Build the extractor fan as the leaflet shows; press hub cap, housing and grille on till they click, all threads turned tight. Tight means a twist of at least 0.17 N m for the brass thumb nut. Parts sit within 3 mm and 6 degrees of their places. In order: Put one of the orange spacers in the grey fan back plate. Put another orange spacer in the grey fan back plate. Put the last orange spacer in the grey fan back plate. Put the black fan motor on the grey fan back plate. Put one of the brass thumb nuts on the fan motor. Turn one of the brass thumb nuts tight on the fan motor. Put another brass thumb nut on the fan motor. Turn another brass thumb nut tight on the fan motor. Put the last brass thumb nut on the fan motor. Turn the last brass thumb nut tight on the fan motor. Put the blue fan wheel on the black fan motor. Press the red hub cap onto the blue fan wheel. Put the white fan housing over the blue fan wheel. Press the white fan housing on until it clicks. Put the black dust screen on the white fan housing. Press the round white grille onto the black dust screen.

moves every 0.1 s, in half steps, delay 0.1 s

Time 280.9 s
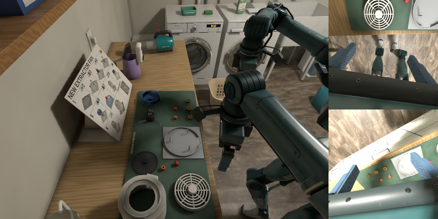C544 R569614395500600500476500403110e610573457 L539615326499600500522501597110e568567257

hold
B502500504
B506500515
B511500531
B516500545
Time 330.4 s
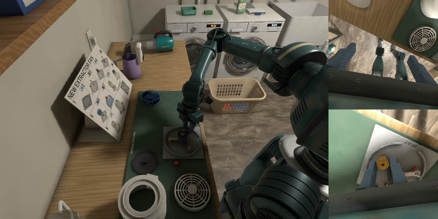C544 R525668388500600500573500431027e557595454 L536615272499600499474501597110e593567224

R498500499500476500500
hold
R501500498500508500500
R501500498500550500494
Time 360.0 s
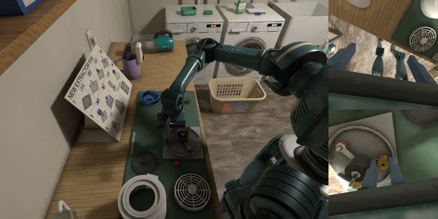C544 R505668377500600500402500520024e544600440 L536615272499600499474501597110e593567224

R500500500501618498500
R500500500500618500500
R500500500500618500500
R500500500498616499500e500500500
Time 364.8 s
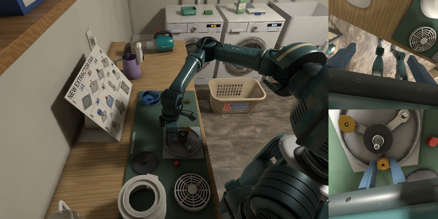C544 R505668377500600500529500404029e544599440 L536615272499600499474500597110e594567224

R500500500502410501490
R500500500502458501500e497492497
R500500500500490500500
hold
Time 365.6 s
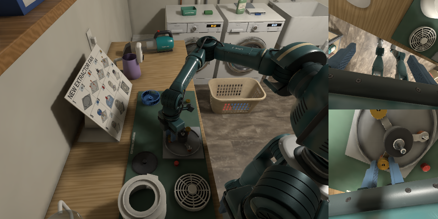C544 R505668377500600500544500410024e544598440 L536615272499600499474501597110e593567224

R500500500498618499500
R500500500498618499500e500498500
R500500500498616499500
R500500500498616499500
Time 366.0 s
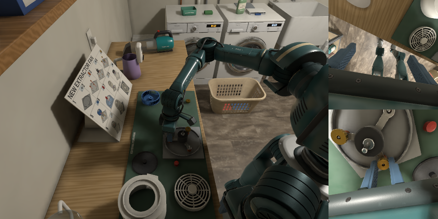C544 R505668377500600500458500409024e544599440 L536615272499600499474500597110e593567224

R500500500498618499500
R500500500498618499500
R500500500498618499500
R500500500500618500500e500500500
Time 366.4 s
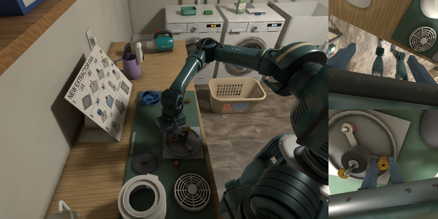C544 R505668377500600500403500476024e544600440 L536615272499600499474501597110e593567224

R500500500501616498500
R500500500499616497500
R500500500498618499500
R500500500500618500500e500500500
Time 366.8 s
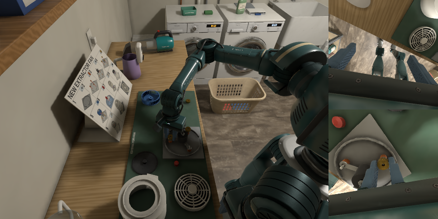C544 R505668377500600500420500560024e545601440 L536615272499600499474501597110e593567224

R500500500501618498500
R500500500499616497500
R500500500498616499500
R500500500500618500500
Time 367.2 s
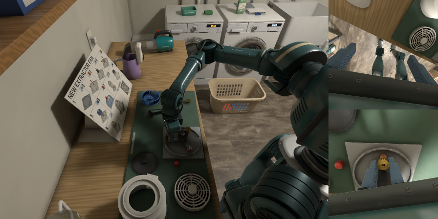C544 R505668377500600500497500600024e545602440 L536615272499600499474501597110e593567224

R500500500500618500500e501498503
R500500500500616500500
R500500500498616499500
R500500500498618499500
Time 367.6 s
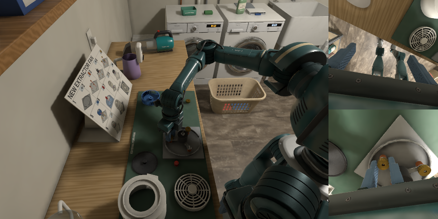C544 R505668377500600500576500565024e545602440 L536615272499600499474501597110e593567224

R500500500498618499500
R500500500500618500500e500500500
R500500500500590500500
R500500500500542500500
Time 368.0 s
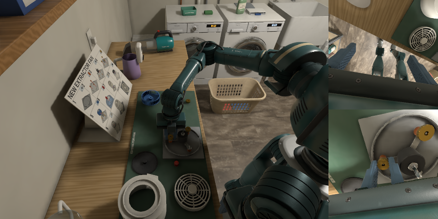C544 R505668377499600500599501484024e545603440 L536615272499600499474500597110e593567224

hold
R500500500500502500500
hold
hold
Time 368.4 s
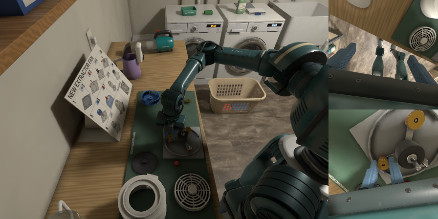C544 R505668377499600500596501474024e545603440 L536615272499600499474501597110e593567224

R500500500500500500510
R500500500500500500505
hold
hold
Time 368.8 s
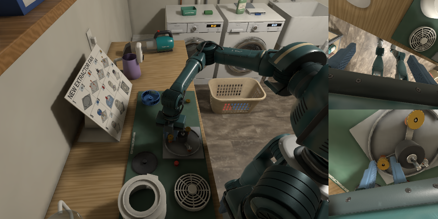C544 R505668377499600500596501474029e545603440 L536615272499600499474501597110e593567224

R500500500500472500500
R500500500500426500500
R500500500500394500500
R500500500500384500500
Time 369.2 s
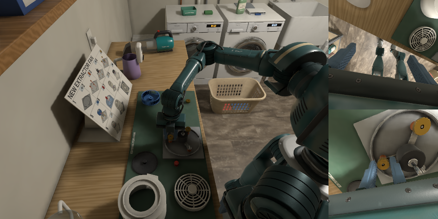C544 R505668377500600500599500510029e545603440 L536615272499600499474501597110e593567224

R500500500500382500500
R500500500502382501500e498492499
R500500500502384501500
R498498499499384502500
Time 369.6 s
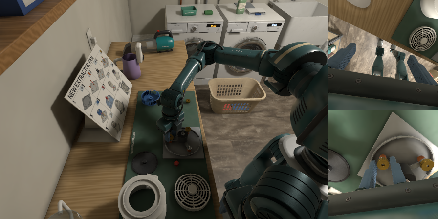C544 R505668377500600500554500584029e545602440 L536615272499600499474501597110e593567224

R500500500500382500500
R500500500500382500500e498490499
R500500500500384500500
R500500500499384502500
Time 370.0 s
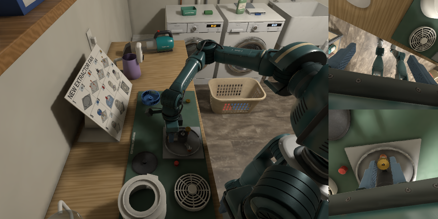C544 R505668377500600500469500595029e544601440 L536615272499600499474501597110e593567224

R500500500499382502500
R500500500500382500500
R500500500502384501500
R500500500501384503500e498490499
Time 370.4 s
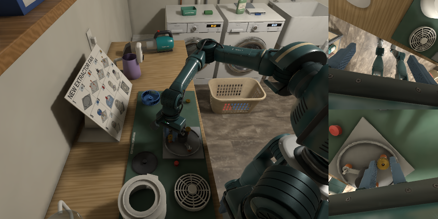C544 R505668377500600500406500535029e544601440 L536615272499600499474501597110e593567224

R500500500500382500500
R500500500500382500500
R500500500500384500500
R500500500500384500500
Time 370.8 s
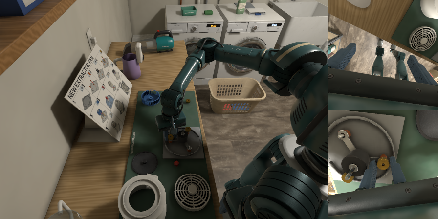C544 R505668377500600500414500449029e544599440 L536615272499600499474500597110e594567224

R500500500500382500500
R500500500500382500500e498490499
R500500500499384502500
R501498498499384502500
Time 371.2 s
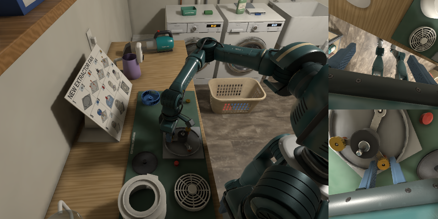C544 R505668377500600500485500401029e544598440 L536615272499600499474501597110e593567224

R500500500502382501500
R500500500502382501500
R500500500500410500490
R500500500500458500500
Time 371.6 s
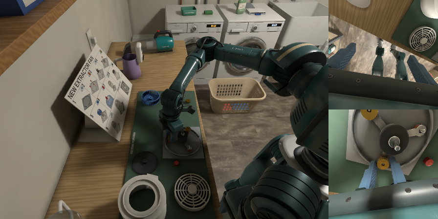C544 R505668377500600500566500425029e544598440 L536615272499600499474500597110e593567224

hold
hold
R500500500500526500494
R500502500500574500500e500496500
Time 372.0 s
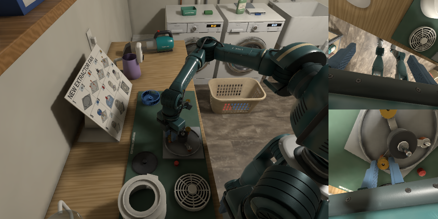C544 R505668377500600500572500430024e544598440 L536615272499600499474501597110e593567224

R500502500500606500500
R500502500500616500500
R500500500501618498500
R500502500499616497500
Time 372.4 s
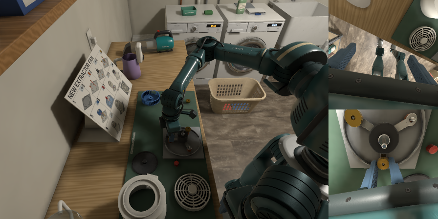C544 R505668377500600500501500400024e544599440 L536615272499600499474501597110e593567224

R500500500498616499500
R500500500500618500500e501496503
R500500500500618500500
R500500500500618500500
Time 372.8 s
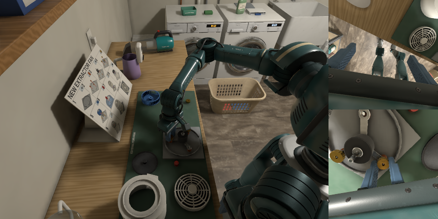C544 R505668377500600500423500436024e544599440 L536615272499600499474501597110e594567224

R500500500500616500500
R500500500500616500500
R500500500498618499500
R500500500498618499500
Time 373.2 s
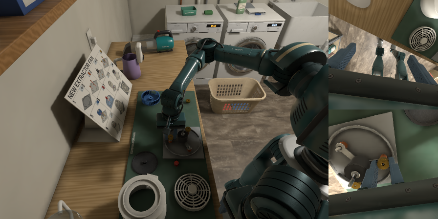C544 R505668377500600500402500520024e544600440 L536615272499600499474500597110e593567224

R500500500500618500500e500498500
R500500500500618500500
R500500500499616497500
R500500500499616497500
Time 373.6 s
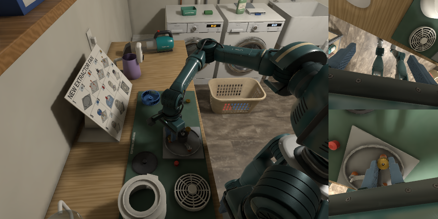C544 R505668377500600500454500589024e545601440 L536615272499600499474500597110e593567224

R500500500500618500500
R500500500500618500500e500502500
R500500500500616500500
R500500500500616500500
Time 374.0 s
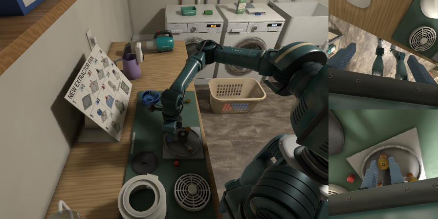C544 R505668377500600500540500591024e545602440 L536615272499600499474501597110e594567224

R500500500498618499500
R500500500498618499500e500500500
R500500500498618499500
R500500500500618500500
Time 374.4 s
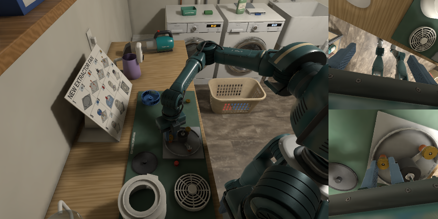C544 R505668377500600500597500526024e545603440 L536615272499600499474500597110e593567224

R500500500501590498500
R500500500500542500500
hold
hold
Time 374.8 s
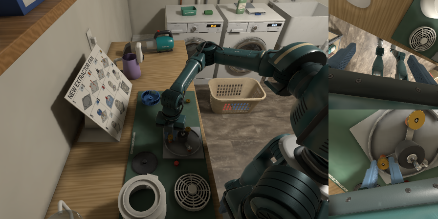C544 R505668377500600500597500474024e545604440 L536615272499600499474501597110e593567224

R500500500500500500510
R500500500500500500505
hold
hold
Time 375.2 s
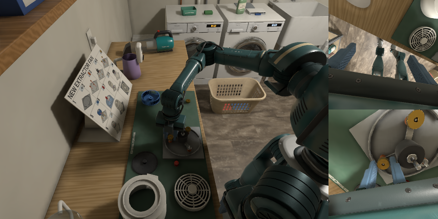C544 R505668377500600500597500474029e545604440 L536615272499600499474501597110e593567224

R500500500500492500500
R500500500500454500500
R500500500500412500500
R500500500500392500500e498490499
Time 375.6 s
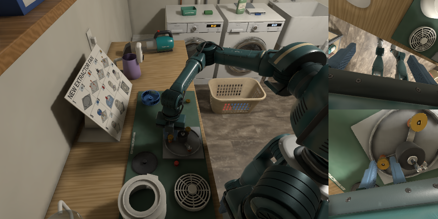C544 R505668377500600500600500498029e545603440 L536615272499600499474501597110e593567224

R500500500500390500500
R500500500500390500500
R500500500500388500500
R500500500501388503500
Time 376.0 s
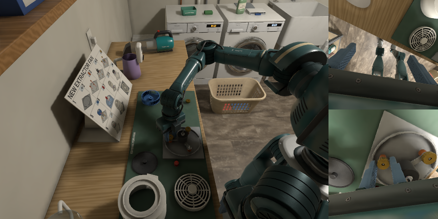C544 R505668377500600500568500573029e545602440 L536615272499600499474501597110e593567224

R500500500501390503500
R499500502500390500500e498490499
R500500500500390500500
R500500500500390500500
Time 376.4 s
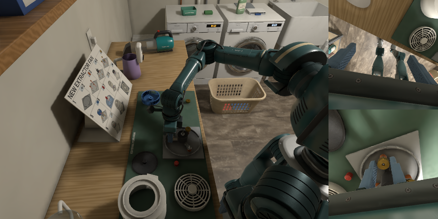C544 R505668377500600500490500600029e545601440 L536615272499600499474501597110e593567224

R500500500500388500500
R500500500500388500500
R500500500499390502500
R500500500499390502500e498490499
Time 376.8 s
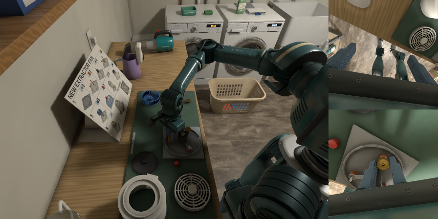C544 R505668377500600500419500559029e545601440 L536615272499600499474501597110e593567224

R500500500500390500500
R500500500500388500500
R500500500500388500500
R500500500501390503500
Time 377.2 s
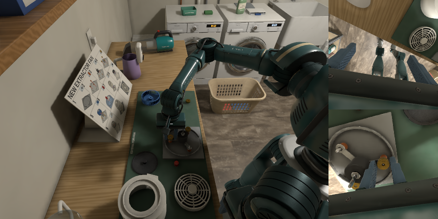C544 R505668377500600500402500478029e544600440 L536615272499600499474500597110e594567224

R500500500499390502500
R500500500500390500500
R500500500502390501500e497494497
R500500500502388501500
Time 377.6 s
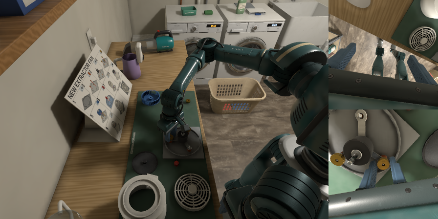C544 R505668377500600500451500413029e544599440 L536615272499600499474501597110e593567224

R500500500500388500500
R500500500500390500500
R500500500500398500484
R500500500500436500500e498492499
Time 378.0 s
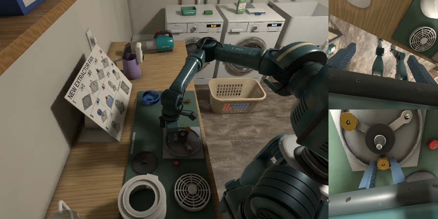C544 R505668377500600500532500405029e544599440 L536615272499600499474501597110e593567224

R500500500500478500500
hold
R500500500500508500500
R500500500500548500500
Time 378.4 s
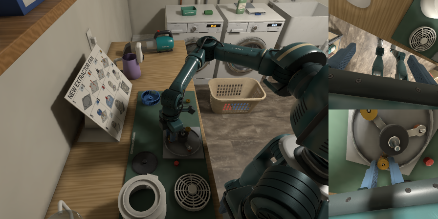C544 R505668377500600500549500413024e544598440 L536615272499600499474501597110e594567224

R500500500500592500500
R500500500500612500500
R500500500500614500500
R500500500500614500500
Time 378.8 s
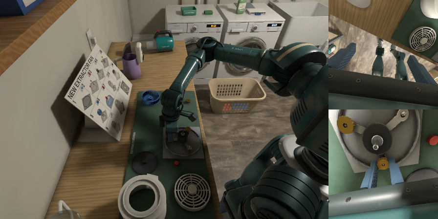C544 R505668377500600500483500401024e544599440 L536615272499600499474501597110e593567224

R500500500498614499500e500498500
R500500500498614499500
R500500500498616499500
R500500500498616499500
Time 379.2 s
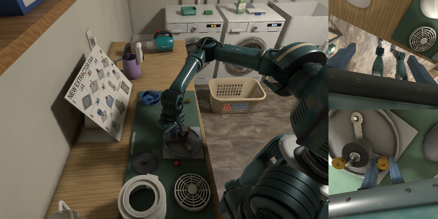C544 R505668377500600500414500450024e544599440 L536615272499600499474501597110e593567224

R500500500500614500500
R500500500501614498500
R500500500498616499500e500498500
R500500500498616499500
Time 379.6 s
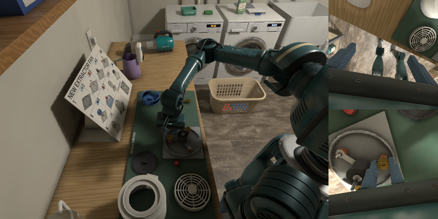C544 R505668377500600500406500534024e544600440 L536615272499600499474501597110e593567224

R500502500501614498500
R500504500501614498500
R500506500498616499500
R500510500498616499500
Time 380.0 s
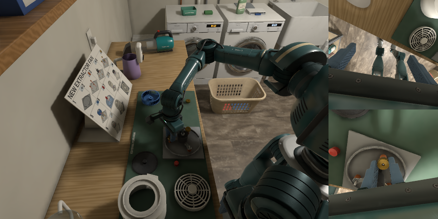C544 R505668377500600500466500594024e545601440 L536615272499600499474500597110e593567224

R500512500498614499500e499504497
R500512500499614497500
R500512500499612497500
R500512500500596500500
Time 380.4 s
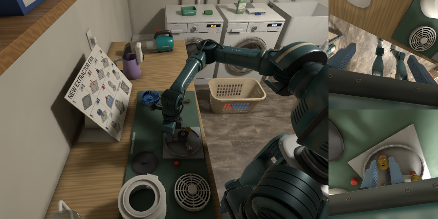C544 R505668377500600500550500587024e545602440 L536615272499600499474500597110e593567224

R500512500500576500500
R500510500498562499500
R500510500499556497500
R500510500501550498500
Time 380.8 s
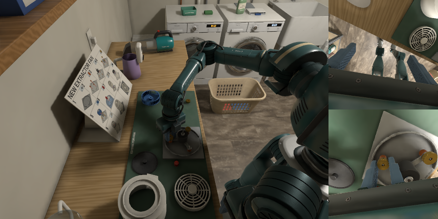C544 R505669377500600500588500547024e545603440 L536615272499600499474500597110e593567224

R500510500500542500500
R500510500500536500500
R500510500498530499500e500500500
R500510500500518500500e498494499
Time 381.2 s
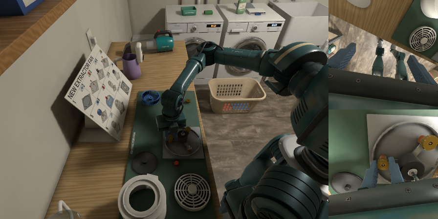C544 R505669377500600500598500519024e545603440 L536615272499600499474500597110e594567224

R500508500500508500500e500500500
Re499504497
hold
hold
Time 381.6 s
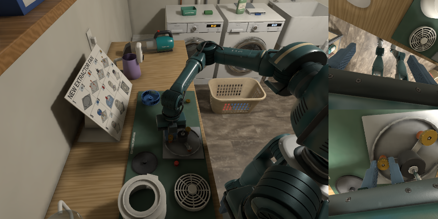C544 R505669377499600500599501514024e545603440 L536615272499600499474500597110e593567224

R500502500500498500500
R500498500500496500510
R500496500500496500504
hold
hold
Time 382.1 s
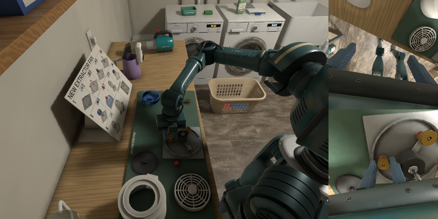C544 R505668377499600500599501516028e545603440 L536615272499600499474501597110e593567224

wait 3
R500482500
R501464503
R502448510
R508440521501494498514
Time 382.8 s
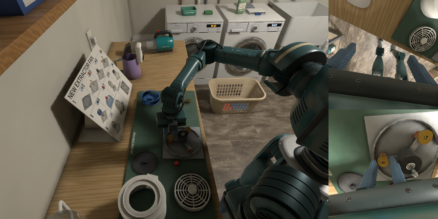C544 R505663378499600500599501516028e546600442 L536615272499600499474501597110e593567224

R517456542500464500500
R524480565500430500500
R530498585500414500500
R535510594500410500500
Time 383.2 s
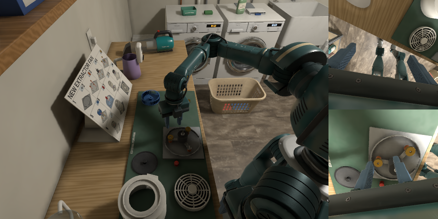C544 R509655389500600500587500550042e555597452 L536615272499600499474500597110e594567224

R536516597502408501500
R536516597502410501500
R536514598502410501500
R536514598500408500500
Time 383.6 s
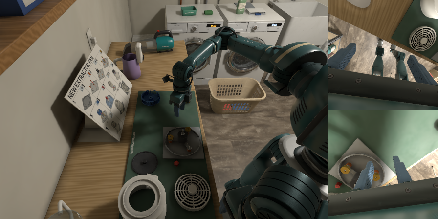C544 R518658410499600500536500593042e573595465 L536615272499600499474500597110e594567224

R535514596501408498500
R535516594503408499500
R533518589502408501500
R528520580500412500500e561490516
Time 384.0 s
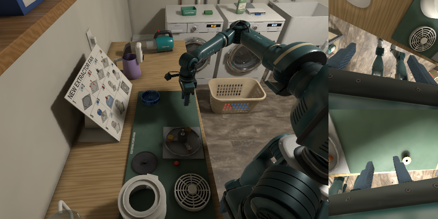C544 R526662431500600500467500595042e590591471 L536615272499600499474500597110e594567224

R521528557500444500500e537500510
R511534535500478500500e518500504
R504522515
R502508505
